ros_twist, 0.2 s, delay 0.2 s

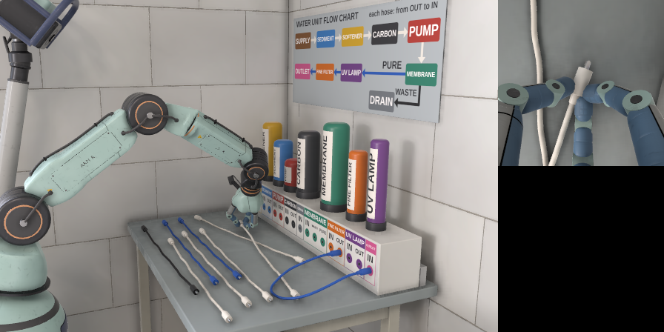R 589 148 28, 6 52 -85, 97 -21 -6, 6, tips 0 -15 144, 4 8 144, -6 7 142. Base. Camera 4 -1270 523, 39 90 -20, 92 -39 0

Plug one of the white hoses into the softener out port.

twist: {linear: {x: 0.010, y: 0.071, z: 0.107}, angular: {x: 0.02, y: 0.13, z: -1.08}}
gripper: {position: 0.024}
thumb: {thumb_x: 0.000, thumb_y: 0.009, thumb_z: -0.010}
index: {index_x: -0.015, index_y: -0.005, index_z: -0.015}
middle: {middle_x: 0.015, middle_y: -0.005, middle_z: -0.015}
cmd_vel: {linear: {x: 0.000, y: 0.000}, angular: {z: 0.00}}
